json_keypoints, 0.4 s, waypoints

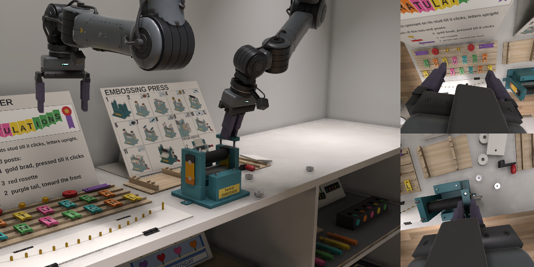R 187 -130 166, 34 -1 -94, 0 -100 1, 17. L 400 246 253, 10 0 -99, -29 -96 -3, 94. Base. Camera -635 790 413, 70 -69 -20, -70 -71 1
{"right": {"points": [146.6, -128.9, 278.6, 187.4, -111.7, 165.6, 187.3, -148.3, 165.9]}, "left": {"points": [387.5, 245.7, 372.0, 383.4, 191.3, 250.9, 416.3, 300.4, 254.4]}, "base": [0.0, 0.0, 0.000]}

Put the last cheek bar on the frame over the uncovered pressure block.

{"right": {"points": [146.1, -128.6, 269.9, 186.7, -119.7, 156.9, 186.6, -139.7, 157.1]}, "base": [0.0, 0.1, 0.000]}
